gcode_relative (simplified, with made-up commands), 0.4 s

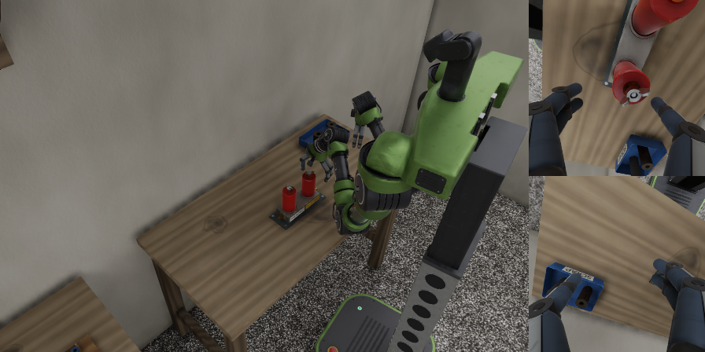R 416 -413 1051, 1 0 -100, -35 94 0, 99, tips 0 -59 145, 12 58 147, -12 57 147. L 481 -167 993, 0 -1 -100, 100 6 0, 96, tips 0 58 146, 12 -56 147, -12 -56 146. Base. Camera -148 1029 2304, 42 -57 -70, -81 -58 -2

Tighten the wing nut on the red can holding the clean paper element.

T1 G91 G1 X0.0 Y0.0 Z0.0 A0.0 B0.0 C0.0 S99.6
T2 G91 G1 X-25.0 Y-10.8 Z0.0 A0.0 B0.0 C0.0 S100.2
